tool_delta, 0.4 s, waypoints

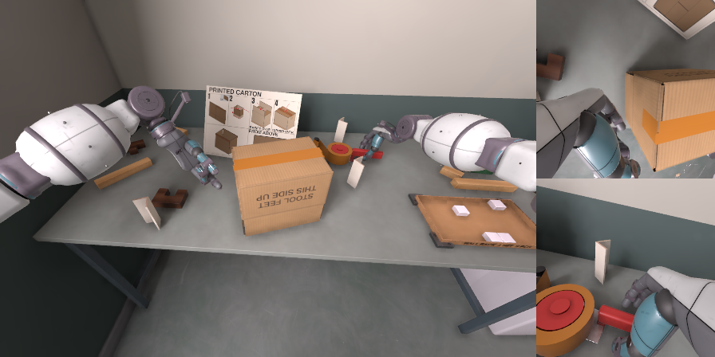R 434 576 800, -33 94 8, 24 0 97, 66, tips 21 20 153, 30 98 154, 6 113 154. L -148 408 447, 73 25 -63, 7 -95 -29, 38, tips 22 -18 153, 21 -98 155, 8 -55 93. Base. Head -7 43. Camera 1415, 0 68 73, 100 0 0

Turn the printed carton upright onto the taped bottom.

R501500496500500500501t500499500i500501500m500497500 L500500500500500500501t500500500i500500500m500500500 B500500500
